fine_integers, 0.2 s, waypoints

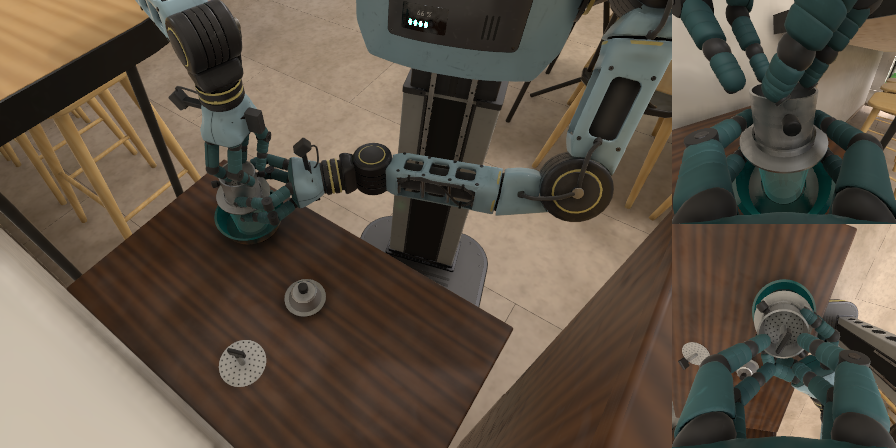R 357 -254 160, 0 0 -100, -100 2 0, 27, tips 18 -21 131, 19 22 131, -19 17 131, -19 -17 131. L 355 -269 94, 48 -87 -7, -88 -48 0, 52, tips 19 33 130, 19 -35 131, -19 -38 131, -19 38 131. Base. Camera 748 77 654, -54 -25 -80, -36 93 -5
35731,-25398,15993,21937,-22479,25,2675,1834,-2140,13058,1857,2155,13086,-1857,1707,13088,-1857,-1724,13062,35451,-26926,9444,16301,-9607,15243,5232,1856,3338,13021,1857,-3515,13120,-1857,-3815,13124,-1857,3837,13122,0,0,0

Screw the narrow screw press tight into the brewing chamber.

34549,-25703,16023,28192,-13871,6,3282,1834,-2440,13058,1857,2396,13101,-1857,2363,13055,-1857,-2425,13062,35439,-26926,9466,16301,-9601,15242,3758,1857,740,12233,1857,894,11285,-1857,872,11367,-1857,-815,11346,0,7,3
